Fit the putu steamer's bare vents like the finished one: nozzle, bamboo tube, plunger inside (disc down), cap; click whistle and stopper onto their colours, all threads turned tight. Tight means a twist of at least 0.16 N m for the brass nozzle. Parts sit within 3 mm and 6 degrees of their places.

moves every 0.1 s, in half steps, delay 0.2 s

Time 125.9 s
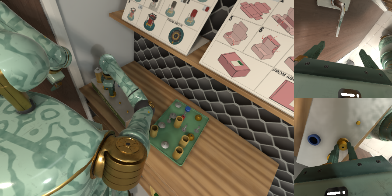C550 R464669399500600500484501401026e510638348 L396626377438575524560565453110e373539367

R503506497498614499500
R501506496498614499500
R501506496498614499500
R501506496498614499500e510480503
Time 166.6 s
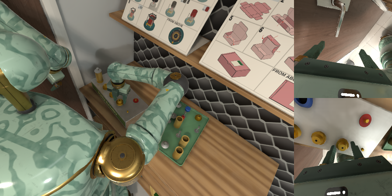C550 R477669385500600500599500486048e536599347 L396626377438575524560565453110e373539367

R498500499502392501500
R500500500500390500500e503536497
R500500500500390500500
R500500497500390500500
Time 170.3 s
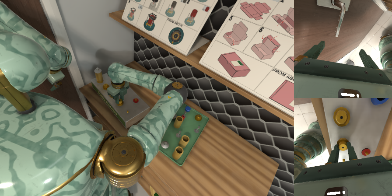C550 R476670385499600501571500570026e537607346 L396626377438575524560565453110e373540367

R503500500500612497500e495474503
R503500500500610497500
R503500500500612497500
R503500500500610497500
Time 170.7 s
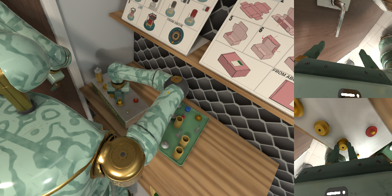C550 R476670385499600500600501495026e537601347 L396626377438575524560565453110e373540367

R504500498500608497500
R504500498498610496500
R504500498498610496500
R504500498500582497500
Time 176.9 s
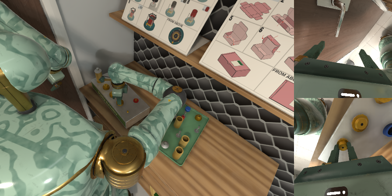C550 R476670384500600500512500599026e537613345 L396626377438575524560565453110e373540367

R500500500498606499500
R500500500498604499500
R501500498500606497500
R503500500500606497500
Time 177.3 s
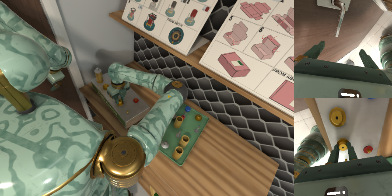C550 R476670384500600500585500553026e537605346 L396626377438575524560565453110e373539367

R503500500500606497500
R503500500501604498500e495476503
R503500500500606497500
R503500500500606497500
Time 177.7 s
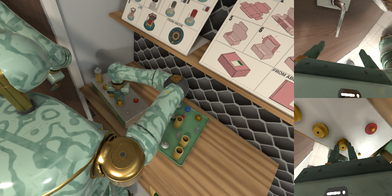C550 R476670384499600500597501477026e536599347 L396626377438575524560565453110e373540367

R503500500500606497500
R503500500500606497500
R503500500500604497500
R503500500498592496500
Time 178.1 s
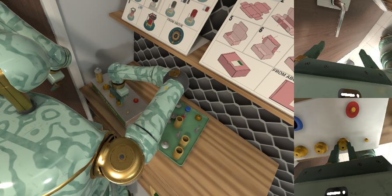C550 R476670384499600500560501420026e535594347 L396626377438575524560565453110e373540367

R503498500498552496500
R503498500500518497500
hold
hold
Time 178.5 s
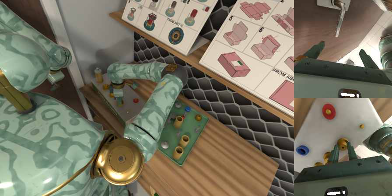C550 R476670384500600500511500401026e532588348 L396626377438575524560565453110e373540367

R503498500498498499521
hold
hold
hold
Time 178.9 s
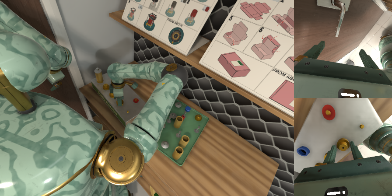C550 R476670385500600500511500401047e532588348 L396626377438575524560565453110e373540367

R500500497500486500500
R501500498500448500500
R500498500500412500500
R498498499500396500500
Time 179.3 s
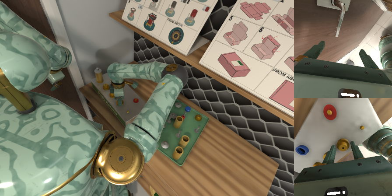C550 R477670384500600500520500402047e532588348 L396626377438575524560565453110e373540367

R498498499499394502500
R500498500499394502500e514540496
R500500500502396501500
R498500499502394501500
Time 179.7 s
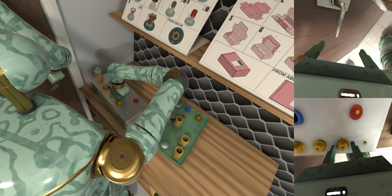C550 R477670385500600500587500451047e535596347 L396626377438575524560565453110e373540367

R498500499500394500500
R500500500500396500500
R500500500499394502500
R500500500499394502500
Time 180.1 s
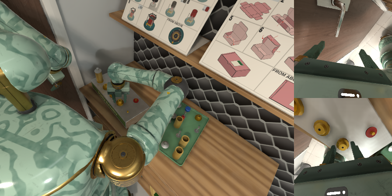C550 R476670385500600500596500528047e537603346 L396626377438575524560565453110e373540367

R498500499500396500500
R498500499500394500500
R498500499500394500500
R498498499500396500500e499534494
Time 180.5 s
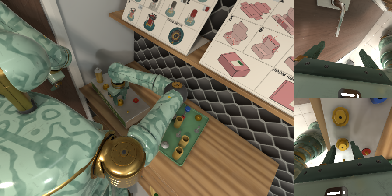C550 R476670385500600500548500588047e537609346 L396626377438575524560565453110e373540367

R500498497500396500500
R500500497499394502500
R500500500500394503500
R499500502502394501500
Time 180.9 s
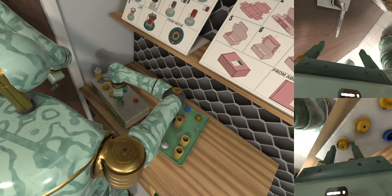C550 R477670384500600500481500598047e537614345 L396626377438575524560565453110e373539367

R500500500500396500500
R498500499500396500500
R498500499500408500500e494530495
R500498500500446500500
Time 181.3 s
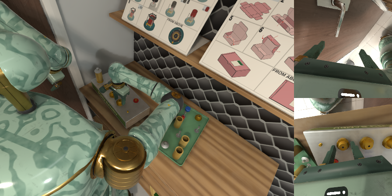C550 R477670385500600500417500556047e536620344 L396626377438575524560565453110e373539367

hold
hold
R500500497500502500460
R500500497502502501460
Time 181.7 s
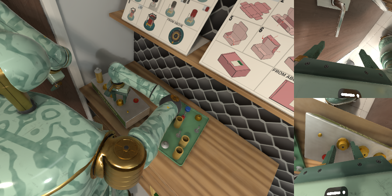C550 R477670385500600499403500525047e535624344 L396626377438575524560565453110e373539367

R500500500500500500471
R500500500500500500500
hold
R500500500500532500500
R501500498500576500500
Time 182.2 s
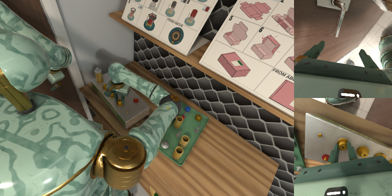C550 R476670385500600500403500525026e535624344 L396626377438575524560565453110e373539367

R501500498501602498500
R501500498501606498500
R500500500500606500500
R500500500498606499500e502476504
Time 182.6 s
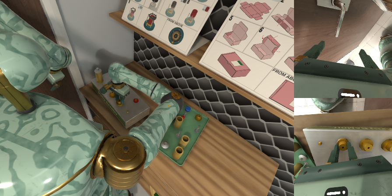C550 R476670385500600500425500566026e536620344 L396626377438575524560565453110e373539367

R500500500500606497500
R500500500500608497500
R501500498500606497500
R501500498500608500500
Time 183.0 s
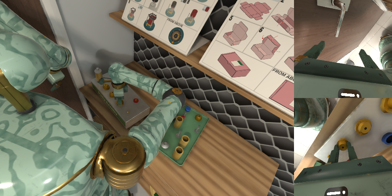C550 R476670384500600500505500600026e537612345 L396626377438575524560565453110e373539367

R500500500500606500500
R500500500500606497500e496476505
R500500500500606497500
R502500501501606498500
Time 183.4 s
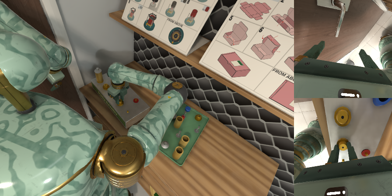C550 R476670384499600500568500573026e537607346 L396626377438575524560565453110e373539367

R503500500501606498500
R503500500501608498500
R503500500500608497500
R503500500500606497500
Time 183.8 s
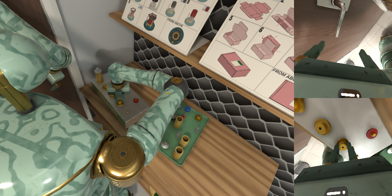C550 R476670384499600500600501503026e537601347 L396626377438575524560565453110e373539367

R503500500500594497500
R503500500500578497500
R503500500500548497500
R503500500500520497500
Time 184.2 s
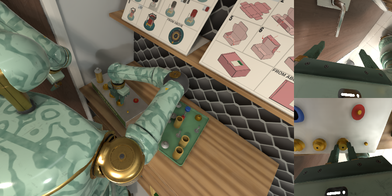C550 R476670384499600500574501433026e535595347 L396626377438575524560565453110e373539367

hold
hold
R503500500500502500521
hold
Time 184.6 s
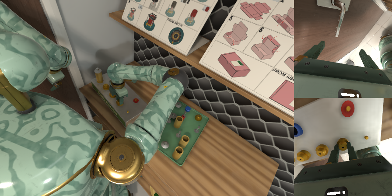C550 R476670384500600500558500419026e534593347 L396626377438575524560565453110e373539367

hold
hold
R498492499
R501476498
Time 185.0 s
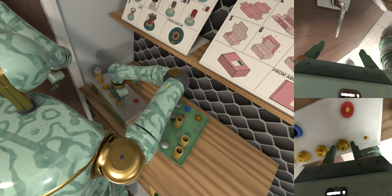C550 R477670385500600500557500418047e535593347 L396626377438575524560565453110e373539367

R511460499
R538452495
R566458492498494499500
R584476492498476499500e561504454
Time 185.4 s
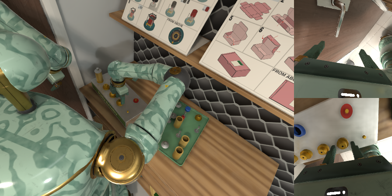C550 R478666385500600500557500418047e535590346 L396626377438575524560565453110e373539367

R593494491500454500500
R596506491500434500500
R596510491500420500500
R594514490500414500500
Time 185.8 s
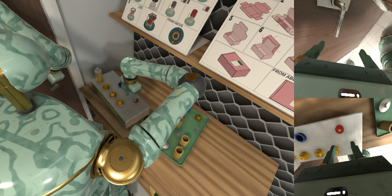C550 R494660383500600500571500430047e548590337 L396626377438575524560565453110e373540367

R594518490500414500500
R594520490498412499500
R594518492498412499500
R594516492500414500500
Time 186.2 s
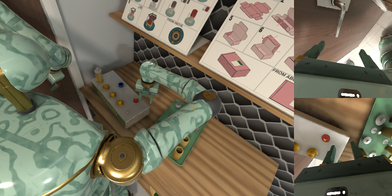C550 R515663381499600501599501483047e559598324 L396626377438575524560565453110e373540367

R594514492500414500500
R596510491500412500500
R594506492500412500500
R596504494500412500500
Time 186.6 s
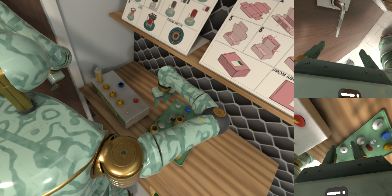C550 R536667379500600500589500547047e565605313 L396626377438575524560565453110e373540367

R596500494500412500500
R596496494500414500500
R596492494502412501500
R596490494502412501500
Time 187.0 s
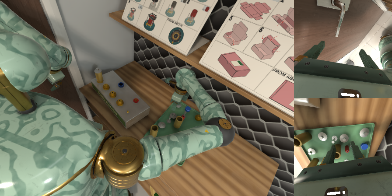C550 R557668378499600500542501591047e568609306 L396626377438575524560565453110e373540367

R598488495501418498500
R595490495501436498500
R589496496501456498500
R573512496
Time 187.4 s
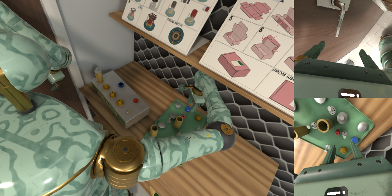C550 R578666376499600500481500598047e568610305 L396626377438575524560565453110e373540367

R554524498501494498500
R526526500
R506520502
R499510502
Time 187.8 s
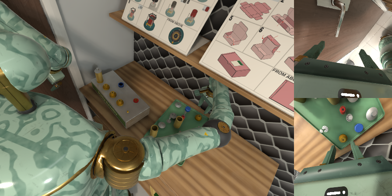C550 R594668375499600500462500592047e567612308 L396626377438575524560565453110e373540367

hold
hold
hold
hold
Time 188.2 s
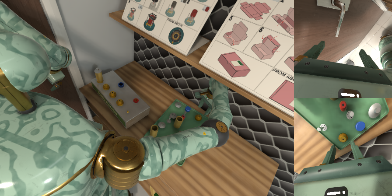C550 R595671375500600500462500592047e567614309 L396626377438575524560565453110e373540367

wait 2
R500524500498500499500
R503548500
R502566501
R500566500e492522509
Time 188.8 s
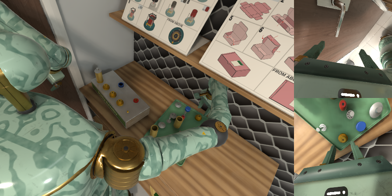C550 R595676375500600499462501592047e566616310 L396626377438575524560565453110e373540367

R498550499
R500528497
R500512497
hold
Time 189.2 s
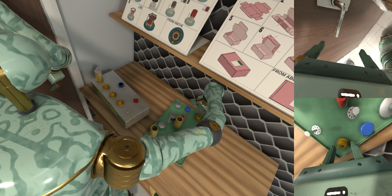C550 R596687375500600499462501592047e564620312 L396626377438575524560565453110e373540367

R500498500
hold
R500498500500500500460
R500498500500500500460
R500498500500500500468
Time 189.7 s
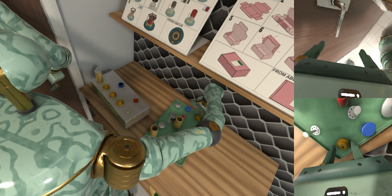C550 R596688375500600500462500592047e564620312 L396626377438575524560565453110e373540367

hold
R498496499
R498482499
R496464499
